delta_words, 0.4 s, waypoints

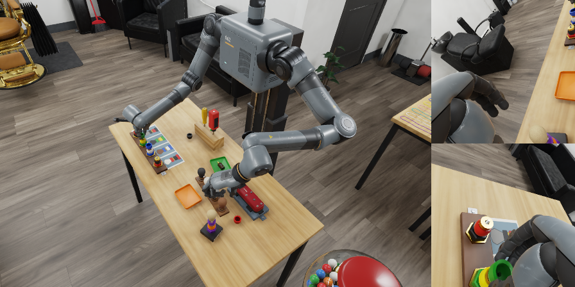R -390 979 1083, -1 99 -12, 7 12 99, 23, tips 17 26 123, 25 66 124, 6 66 124, -13 42 57. L 30 776 559, 0 100 0, 100 0 -9, 58, tips 17 -10 124, 27 -84 125, 6 -85 125, -13 -40 66. Base. Camera 1064, 1 69 72, 100 -1 0

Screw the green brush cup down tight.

R right 3 down 2 near 1 cw 18 tipright 1 close 14t507546475i498476490m500475488r500499500 L left 1 tipaway 0 open 1t500500500i500500500m500499500r500500499 B500500500
